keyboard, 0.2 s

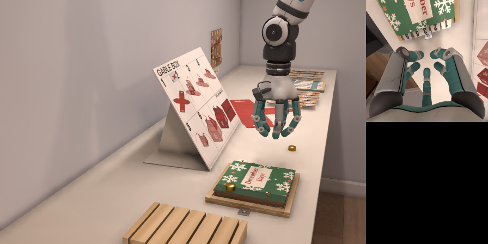R 230 342 919, 0 100 -1, 7 1 100, 34, tips 0 -24 146, 24 -8 147, 15 20 147, -15 20 146, -24 -7 146. Camera 1244, -1 32 95, 100 2 0

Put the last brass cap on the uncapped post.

> d28 f3 w36 q18
